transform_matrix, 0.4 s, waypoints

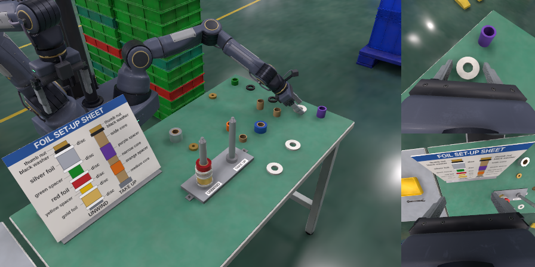R 372 -245 1215, 0 0 -100, 0 100 0, 110. L 605 629 819, 56 43 -71, 61 -79 0, 74. Base. Camera 1154 -540 1699, -55 54 -64, 73 68 -4
right matrix: -1.000 0.002 -0.001 0.372 0.002 1.000 0.000 -0.245 0.001 0.000 -1.000 1.215; gripper: 0.110
left matrix: 0.562 0.609 0.560 0.605 0.428 -0.793 0.433 0.629 0.708 -0.004 -0.706 0.819; gripper: 0.074
base: 0.000 0.000 0.000

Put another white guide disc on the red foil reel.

right matrix: -1.000 0.002 0.000 0.372 0.002 1.000 0.001 -0.245 0.000 0.001 -1.000 1.215
left matrix: 0.558 0.609 0.564 0.607 0.433 -0.793 0.429 0.631 0.708 0.005 -0.706 0.816; gripper: 0.051
